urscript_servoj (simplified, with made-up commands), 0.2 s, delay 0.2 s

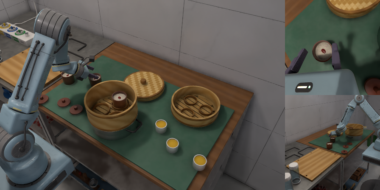R joints 3 40 36 124 -126 70 -55, 561 104 93, 65 -37 -66, -50 -87 0, 72. Torso joints 481. Camera -89 -676 865, 59 44 -68, 58 -81 -3
servoj([0.0480, 0.6937, 0.6306, 2.1669, -2.1953, 1.2238, -0.9590])
rq_move(0)
set_torso([0.481])

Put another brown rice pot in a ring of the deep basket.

servoj([0.0184, 0.7520, 0.5951, 2.1690, -2.2666, 1.2544, -0.8987])
